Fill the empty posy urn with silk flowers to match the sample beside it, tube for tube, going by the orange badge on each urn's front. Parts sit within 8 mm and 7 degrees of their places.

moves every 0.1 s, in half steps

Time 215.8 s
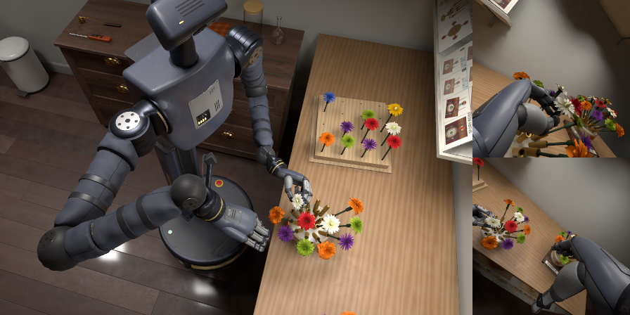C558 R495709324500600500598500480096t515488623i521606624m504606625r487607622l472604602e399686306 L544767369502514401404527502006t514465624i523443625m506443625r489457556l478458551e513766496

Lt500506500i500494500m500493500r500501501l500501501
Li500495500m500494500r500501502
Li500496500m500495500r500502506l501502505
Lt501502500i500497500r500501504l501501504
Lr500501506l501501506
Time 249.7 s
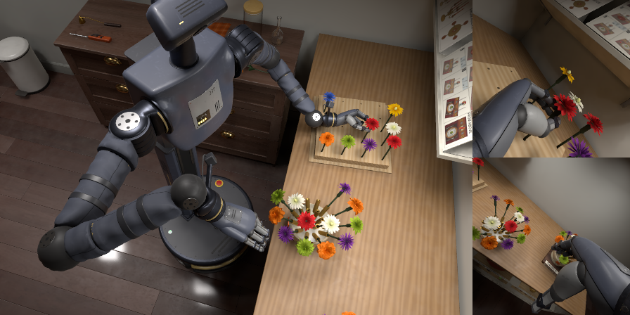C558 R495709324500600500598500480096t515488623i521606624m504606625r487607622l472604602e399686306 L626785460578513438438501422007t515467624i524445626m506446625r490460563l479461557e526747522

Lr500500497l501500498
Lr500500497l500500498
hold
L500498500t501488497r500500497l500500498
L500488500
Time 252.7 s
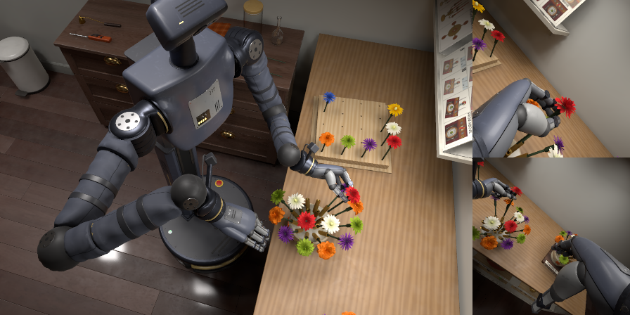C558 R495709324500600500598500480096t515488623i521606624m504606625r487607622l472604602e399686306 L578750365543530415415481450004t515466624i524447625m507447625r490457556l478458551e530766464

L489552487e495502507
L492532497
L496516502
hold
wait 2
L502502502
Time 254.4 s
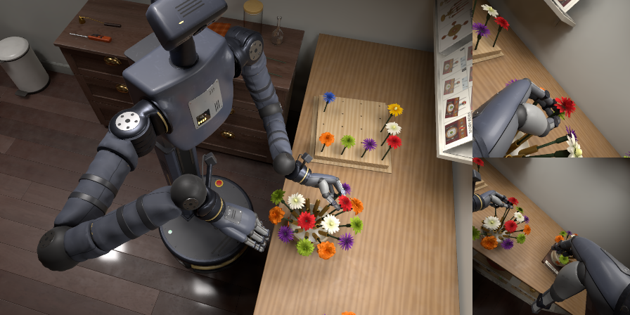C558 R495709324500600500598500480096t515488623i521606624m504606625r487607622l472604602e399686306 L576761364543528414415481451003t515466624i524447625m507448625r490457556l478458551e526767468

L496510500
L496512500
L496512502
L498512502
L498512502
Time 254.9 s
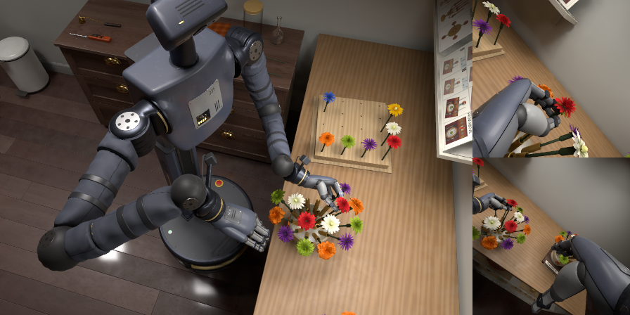C558 R495709324500600500598500480096t515488623i521606624m504606625r487607622l472604602e399686306 L575764364543528414415481451003t515466624i524447625m507448625r490457556l478458551e525767469

L496510502
L496510502
L496510500
L498508500
hold
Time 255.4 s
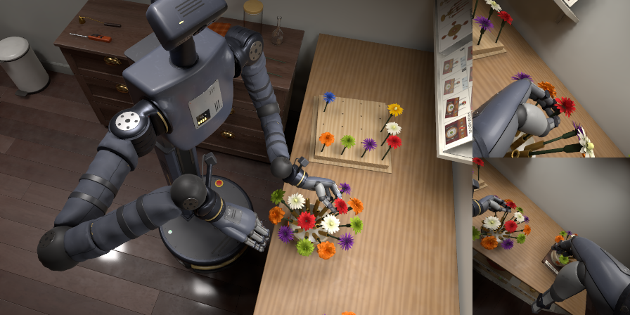C558 R495709324500600500598500480096t515488623i521606624m504606625r487607622l472604602e399686306 L574767365543528414415480451003t515466624i524447625m507448625r490457556l478458551e524768470

hold
hold
hold
Lt501495499i499503499m500503499
Lt499500500i500501500m500501500
Lt500501500i500498500m500498500
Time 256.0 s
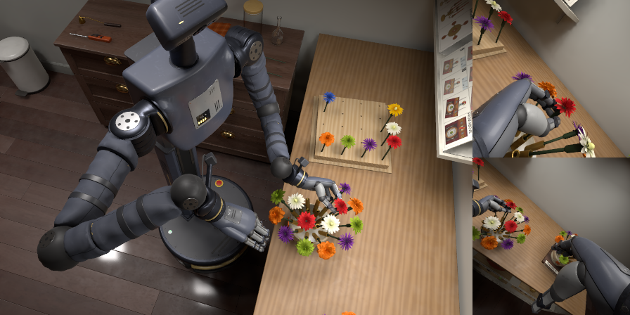C558 R495709324500600500598500480096t515488623i521606624m504606625r487607622l472604602e399686306 L574767365543528414415481451004t515467625i524447625m507447625r490457556l478458551e524768470

Lt500502500i500497500m500497500
Lt500503500i500495500m500496500
Lt500507500i500490500m500489500r500501502l500501501
Lt500505500r500503503l501503503
Lt500501500r500502506l500501504
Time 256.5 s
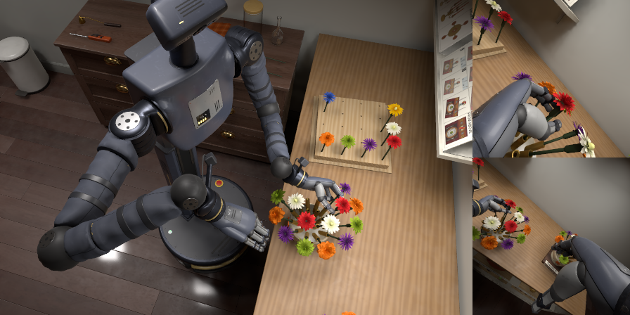C558 R495709324500600500598500480096t515488623i521606624m504606625r487607622l472604602e399686306 L574767365543528414415481451022t515473625i524437625m507436625r490459558l478460553e524768470

Lr500501504l501502504
Ll501501506
L495500506t500503500i500496500m500497500r500499504
L490502513l500500503
L485500526r500500502
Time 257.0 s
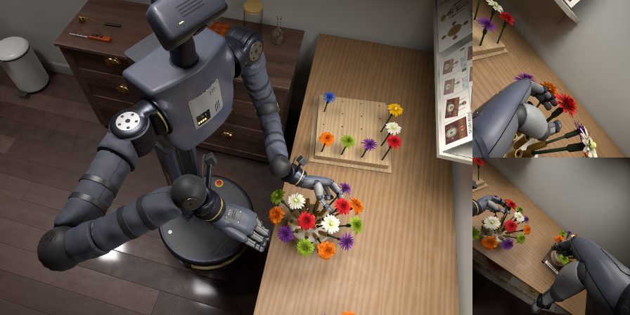C558 R495709324500600500598500480096t515488623i521606624m504606625r487607622l472604602e399686306 L573767366543528414415481451026t514474625i524433625m507433625r490459564l479461559e523768471

L477496544r500500502
L474490555r500501501
L477486562498498500500
L494480570498494502500e497492558
L517472582500488504500e505486559
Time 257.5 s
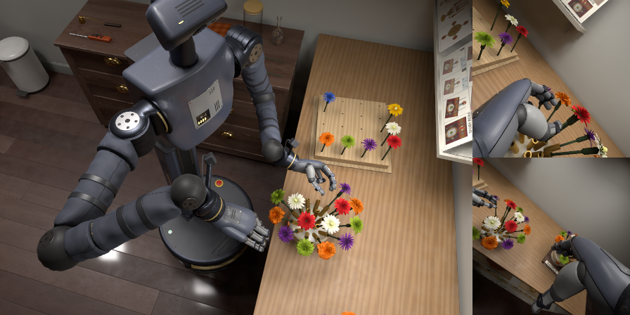C558 R495709324500600500598500480096t515488623i521606624m504606625r487607622l472604602e399686306 L568764381545527415416480450028t514475625i524432625m507432625r490460566l479461559e520767485

L541472595499482506500e509482561
L561480602498480504500e513476566
L575490601496478500500e516470570
L583502600496478496500
L585508598497478494500
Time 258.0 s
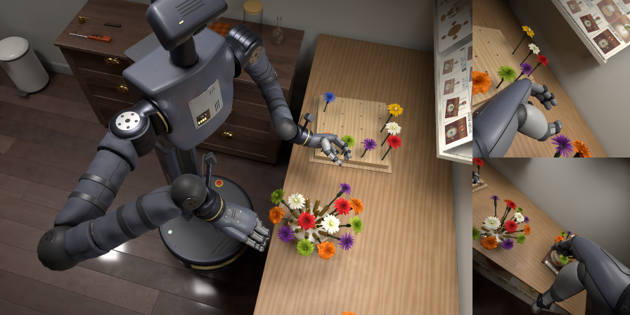C558 R495709324500600500598500480096t515488623i521606624m504606625r487607622l472604602e399686306 L587760410560526424428478435028t514475625i524432625m507432625r490460566l479461559e524760503

L585510598499478490500
L581510600502476486500
L579512602502474486500
L575516603504474486500e502474536
L573524605508474487500e503478528
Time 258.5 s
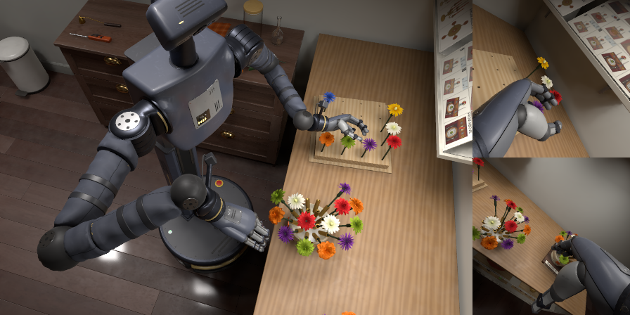C558 R495709324500600500598500480096t515488623i521606624m504606625r487607622l472604602e399686306 L609763438578519440441487420028t514475625i524432625m507432625r490460566l479461559e525751517

L571534605510472487500e500486518
L569542602511472489500e499494506
L565544598511472491500e502500498
L562544594513472493500e507504491
L553538585513476495500e510506487
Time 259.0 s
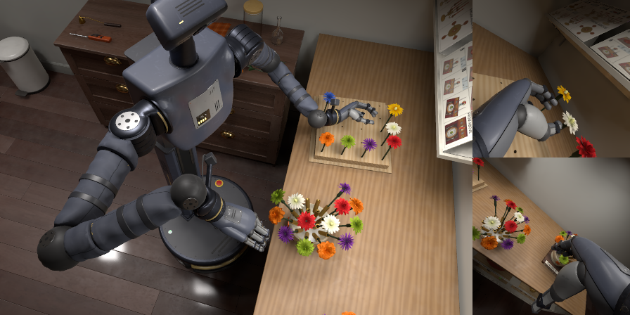C558 R495709324500600500598500480096t515488623i521606624m504606625r487607622l472604602e399686306 L627774465591516463462501407028t514475625i524432625m507432625r490460566l479461559e526749519

L544532569510480497500e510506487
L532522552506484497500e510506487
L520514533504488498500e507504491
L510508517
hold
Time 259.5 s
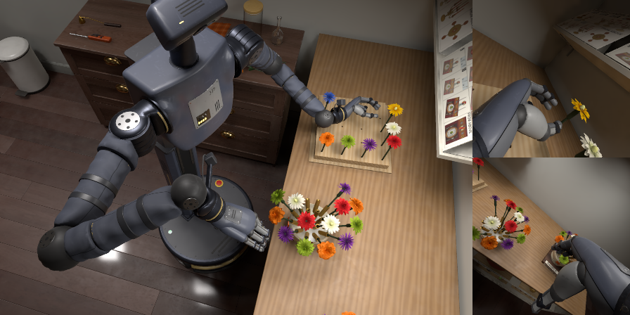C558 R495709324500600500598500480096t515488623i521606624m504606625r487607622l472604602e399686306 L634779476595516473472505404028t514475625i524432625m507432625r490460566l479461559e528750516

hold
hold
L512498497
L527498495502498500500
L539498490
L546500487
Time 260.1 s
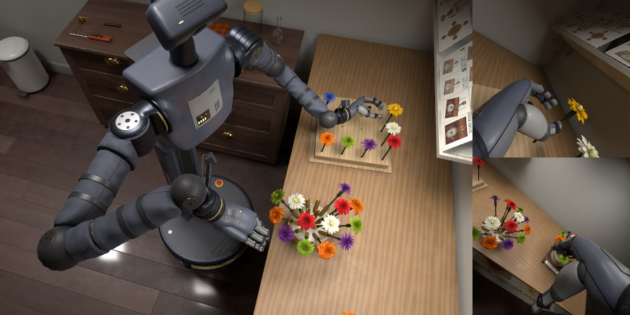C558 R495709324500600500598500480096t515488623i521606624m504606625r487607622l472604602e399686306 L639779475595516474473506404028t514475625i524432625m507432625r490460566l479461559e531751513

L548500487
L542500489
L529498491
L517496496
L506496499
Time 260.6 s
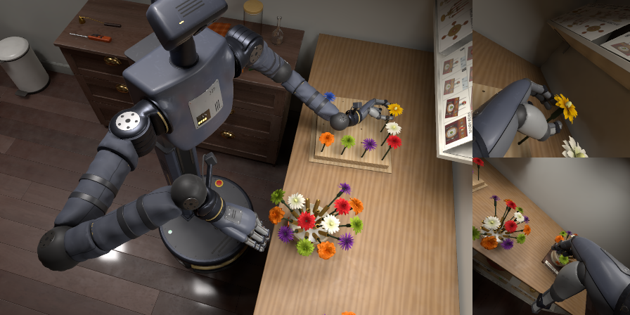C558 R495709324500600500598500480096t515488623i521606624m504606625r487607622l472604602e399686306 L648778472595516474473506404028t514475625i524432625m507432625r490460566l479461559e536752507

hold
L500498500
Lt501495500i500504500m499504500
Lt501494500i500505500m499505500
Li500505500m500505500
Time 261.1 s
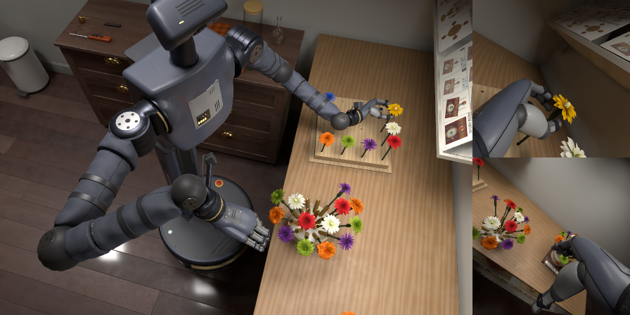C558 R495709324500600500598500480096t515488623i521606624m504606625r487607622l472604602e399686306 L649778472595517474473506404020t515470625i524436625m506436625r490460566l479461559e537752507

Lt500495500i500505500m500505500
Lt500495500i500505500m500505500
Lt500495500i500505500m500505500
Lt500495500i500505500m500505500
Lt500500499i500501500m500506500
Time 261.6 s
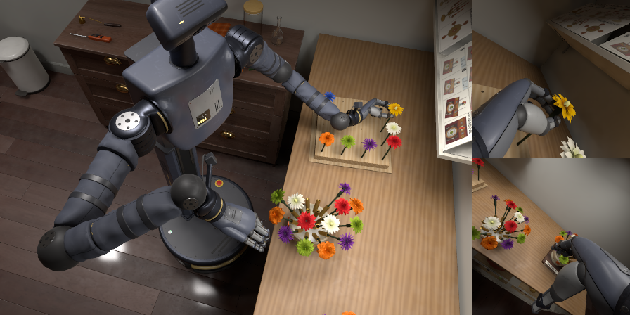C558 R495709324500600500598500480096t515488623i521606624m504606625r487607622l472604602e399686306 L648778472595517474473506404010t515466625i524441626m506442626r490460566l479461559e537752507

Lt500496498i500502499m500502499
Lt500491497i499503499m500502498r500500499l500500499
Lt501485496i499505498m500503497r500500497l501500497
Lt501487496m500504497
Lt501489497i499506498m499506498r500500497l501499497
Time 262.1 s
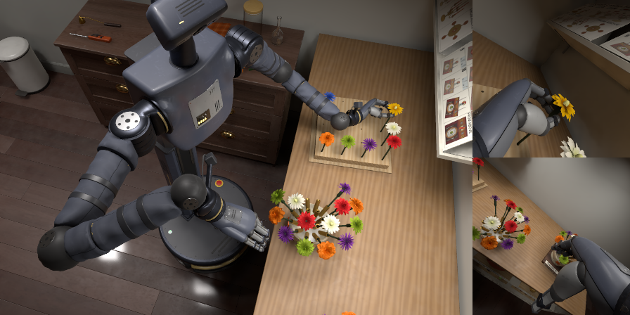C558 R495709324500600500598500480096t515488623i521606624m504606625r487607622l472604602e399686306 L648778472595517474473506404007t515464624i524442625m507442625r490460563l479461557e537752507

Lm499506498r500500497l501499498
Ll500500498
Lr500500497l500500498
hold
L500498500r500499497l500499498
L500490500
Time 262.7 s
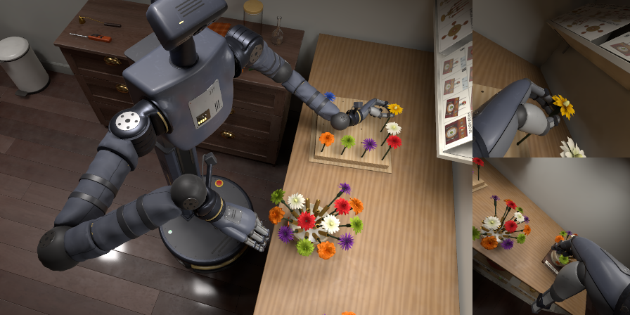C558 R495709324500600500598500480096t515488623i521606624m504606625r487607622l472604602e399686306 L648778472595517474473506404006t515464624i524442625m506443625r491460559l479460553e537752507

L500480500
L500462500r499499499l500499499
L500446498e508482521
L494440495502502498500e507478527
L483438490502504498500r500499499l500499499e501480528
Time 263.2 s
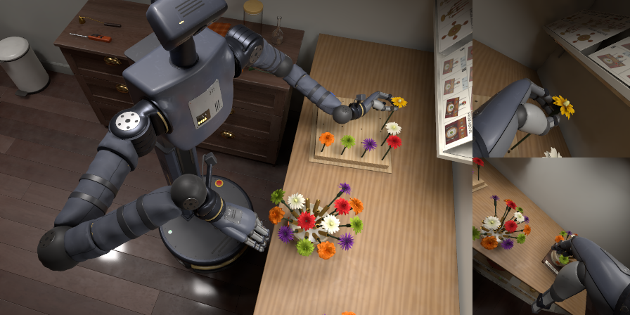C558 R495709324500600500598500480096t515488623i521606624m504606625r487607622l472604602e399686306 L648767472595516474472507404005t515463624i524443625m506444625r490458557l478459552e538749511

L462434480502506496500e490482531
L441428467505510494500
L422430457505514493500
L413432450505516493500
L410438441505520493500e482486530
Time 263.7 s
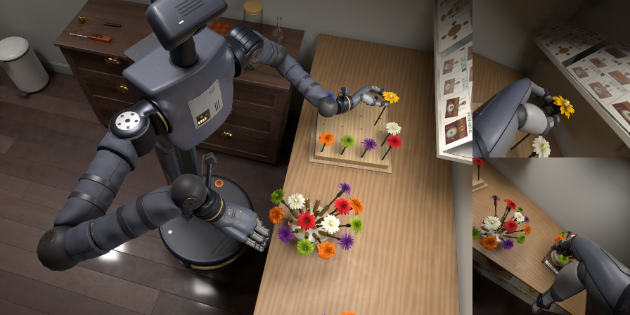C558 R495709324500600500598500480096t515488623i521606624m504606625r487607622l472604602e399686306 L629747461592513463462512408005t515463624i524443625m506444625r490458556l478458551e533744520

L409446435503522492500e487486525
L409456429501526492500
L410464423501528492500
L411476419499532494500
L413486414496536496500
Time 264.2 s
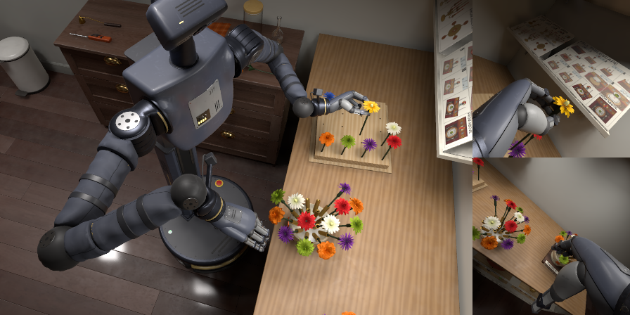C558 R495709324500600500598500480096t515488623i521606624m504606625r487607622l472604602e399686306 L605737440580509441441516421004t515463624i524443625m506444625r490458556l478458551e529744523

L417498412494540495500e494506495
L420508410494542497500e499506494
L424516409496544502500
L426520407496546504500
L430520409496548504500
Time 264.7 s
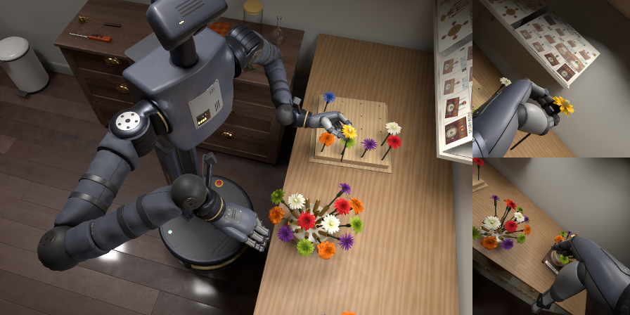C558 R495709324500600500598500480096t515488623i521606624m504606625r487607622l472604602e399686306 L583740415552506415415512449004t515463624i524443625m506444625r490458556l478458551e528747521

L434518412496550504500
L440516413498550504500t501490497i499506498r500499500
L446512409501550506500
L451506400505550507500
L454502392507548507500
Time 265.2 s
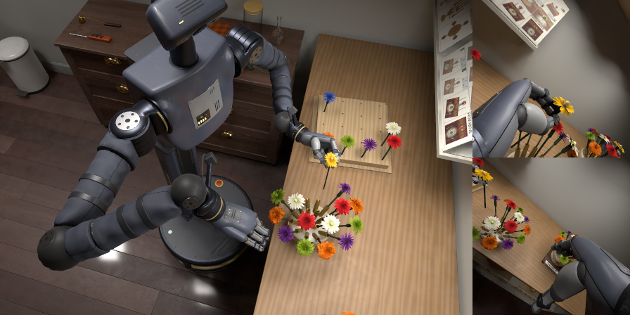C558 R495709324500600499598500480096t515488623i521606624m504606625r487607622l472604602e399686306 L566743389510507401401508490004t515463624i524444625m506444625r490457556l478458551e535748514

L462502391507540507500
L469502400509532505500
L479510419510526503500
L487518440508518501500
L494522465504510500500
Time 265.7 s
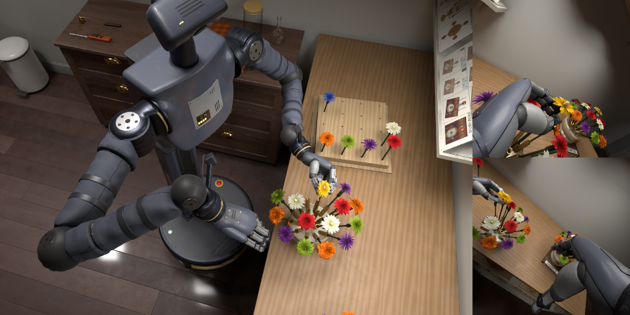C558 R495709324500600500598500480096t515488623i521606624m504606625r487607622l472604602e399686306 L558745368487514402401504514003t515462624i524444625m506444625r490457556l478458551e546751497

L498520486
L500514496502502500500
L500506500
hold
hold
L502502500498500502500
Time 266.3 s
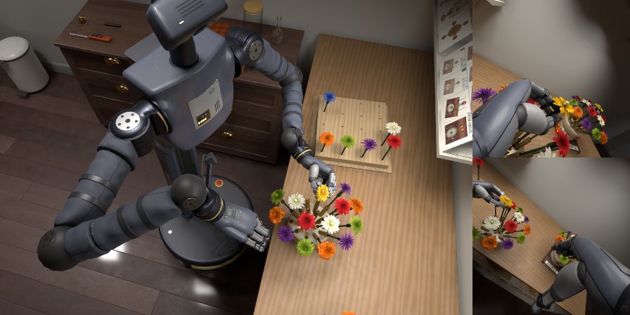C558 R495709324500600500598500480096t515488623i521606624m504606625r487607622l472604602e399686306 L558748367485514402401504516003t515462624i524444625m506444625r490457556l478458551e546751496

L502506498
L502510498498500502500
L502512500498500500500
L502512500
L500510500
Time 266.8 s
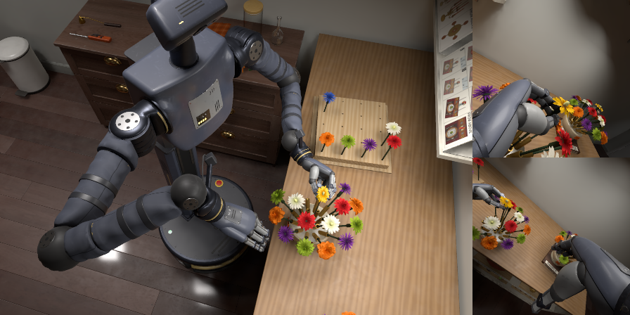C558 R495709324500600500598500480096t515488623i521606624m504606625r487607622l472604602e399686306 L559750366485513402401504516003t515462624i524444625m506444625r490457556l478458551e544753496

L500510500
L500512500
L500512500
L498512500
L500512502
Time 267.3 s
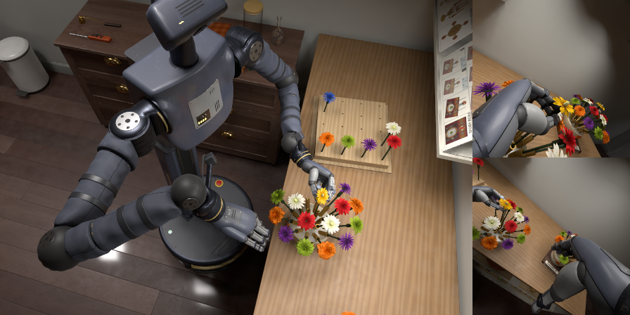C558 R495709324500600500598500480096t515488623i521606624m504606625r487607622l472604602e399686306 L559753366485513402401504516003t515462624i524444625m506444625r490457556l478458551e542754496

L500512502
L500512500
L500510500
L500510500
L500512500
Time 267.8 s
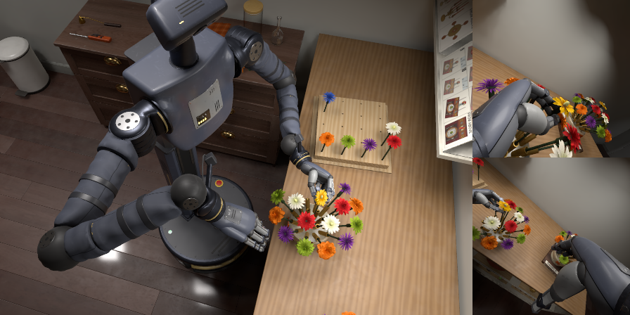C558 R495709324500600500598500480096t515488623i521606624m504606625r487607622l472604602e399686306 L559756366485513402401504516003t515462624i524444625m506444625r490457556l478458551e540755496

L500512500
L500510500
L500508500
hold
hold
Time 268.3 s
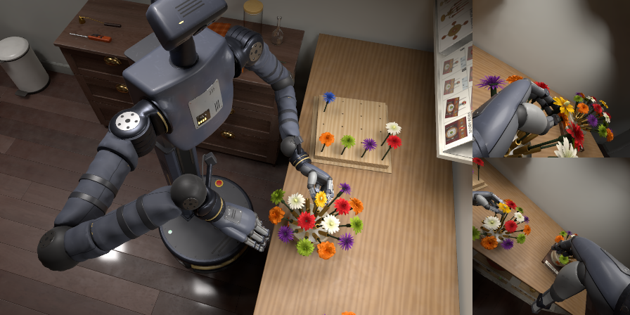C558 R495709324500600500598500480096t515488623i521606624m504606625r487607622l472604602e399686306 L559758366485513402401504516003t515462624i524444625m506444625r490457556l478458551e539756496

Lt502491497i499504499
Lt501496499i500502499m500502499
Lt500501500i500499500m500499500
Lt500502500i500498500m500498500
Lt500503500i500497500m500497500
Lt500504500i500496500m500496500
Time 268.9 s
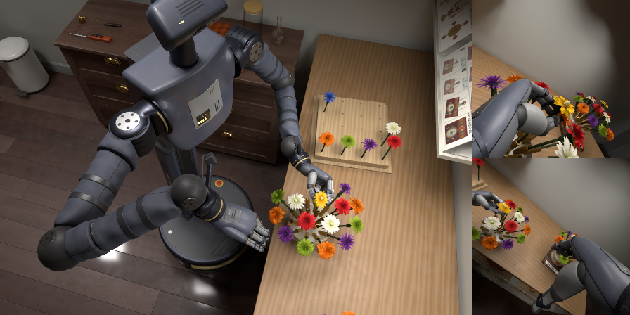C558 R495709324500600500598500480096t515488623i521606624m504606625r487607622l472604602e399686306 L559759366485513402401504516008t515465624i524442625m506442625r490457556l478458551e539756496

Lt500506500i500494500m500494500r500501502l500501501
Lm500495500r500500504l501502505
Lm500496500r500501505l500502503
Lt500502500r500501503l501502505
Lt500502500i500498500m500498500r500503504l500501504
